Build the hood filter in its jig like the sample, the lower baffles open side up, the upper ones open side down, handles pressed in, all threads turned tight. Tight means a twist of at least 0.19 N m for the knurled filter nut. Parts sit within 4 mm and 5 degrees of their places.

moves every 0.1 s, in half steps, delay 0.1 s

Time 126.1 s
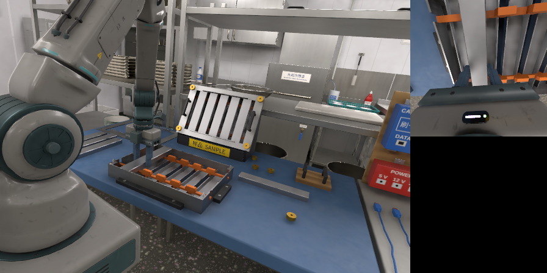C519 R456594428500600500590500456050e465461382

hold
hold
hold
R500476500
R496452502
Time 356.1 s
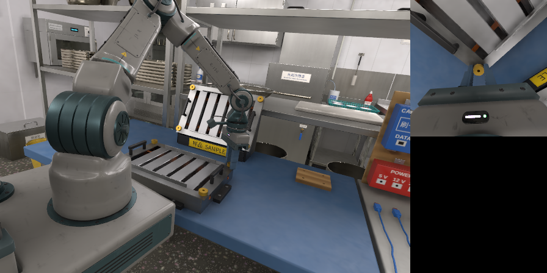C519 R531589428500600499465501594023e463475422

R500500500500500500513
hold
R500500500500496500500
R498500499500462500500
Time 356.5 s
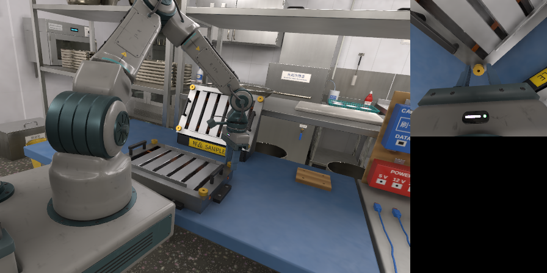C519 R531589428500600499465501594036e463475422

R498502499500420500500
R499502497500396500500
R501500498500390500500
R500498500500390500500
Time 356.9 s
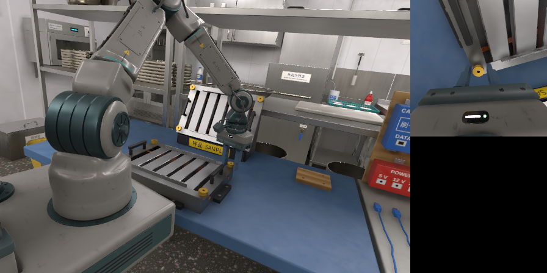C519 R531590428500600499418501557036e467471418

R500498500498390499500
R500500500498390499500
R502500501500390500500
R502500501500390500500
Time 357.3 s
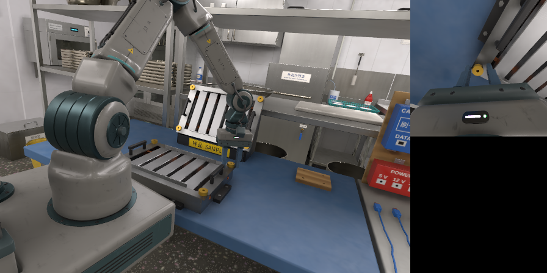C519 R531589428501600500402501478036e473466411

R500500500500390500500
R500500500500390500500
R500500500498390499500
R500498500498390499500
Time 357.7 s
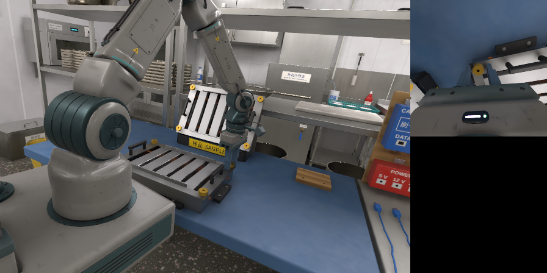C519 R531590428501600501451501413036e480463404

R500498500499390502500
R500500500499390502500
R500500500500390500500
R500500500501390498500
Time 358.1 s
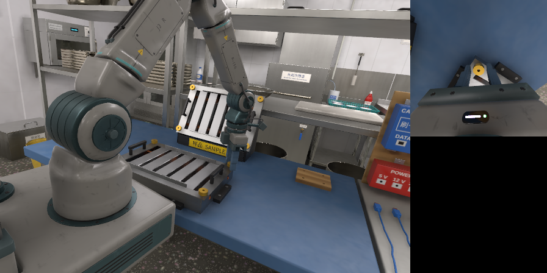C519 R531589428500600500531501405036e486461398

R500500500500392500500
R500500500498392499500
R500500500498390499500
R498500499500390500500
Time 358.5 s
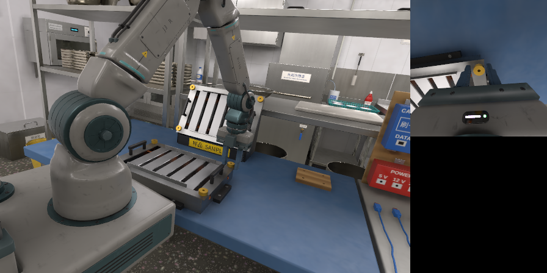C519 R531589428500600500591500459036e492461392

R500500500500390500500
R500500500500390500500
R500500500498390499500
R501500498498390499500
